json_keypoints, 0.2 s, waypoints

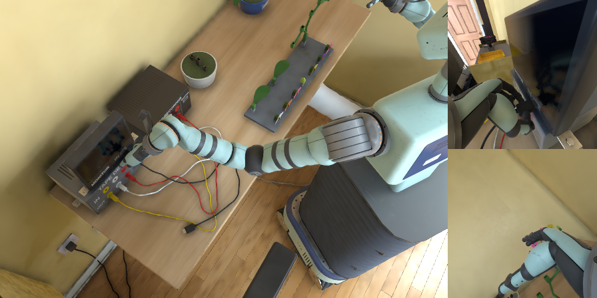R 489 -127 325, 7 99 12, 98 -9 19, 81, tips 13 -10 103, 18 89 104, 3 90 105. L 370 743 140, 54 23 -81, 49 -87 8, 9, tips 13 -23 91, 15 -51 92, 6 -37 53. Base. Camera -211 701 1182, 41 -20 -89, -44 -90 0
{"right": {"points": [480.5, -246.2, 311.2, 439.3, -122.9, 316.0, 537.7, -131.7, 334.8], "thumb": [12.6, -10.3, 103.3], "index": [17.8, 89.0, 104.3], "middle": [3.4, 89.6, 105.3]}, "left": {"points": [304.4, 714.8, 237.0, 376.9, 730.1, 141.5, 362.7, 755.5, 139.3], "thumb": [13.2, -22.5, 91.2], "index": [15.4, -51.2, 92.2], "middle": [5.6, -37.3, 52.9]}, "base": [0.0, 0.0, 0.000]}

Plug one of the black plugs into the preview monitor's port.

{"right": {"points": [481.2, -245.9, 310.9, 440.0, -122.6, 315.7, 538.4, -131.5, 334.5]}, "left": {"points": [308.9, 715.6, 236.6, 379.1, 734.8, 140.7, 369.4, 752.2, 139.1], "thumb": [17.4, -42.6, 80.0], "index": [20.3, -28.2, 76.3], "middle": [5.5, -37.3, 52.7]}}
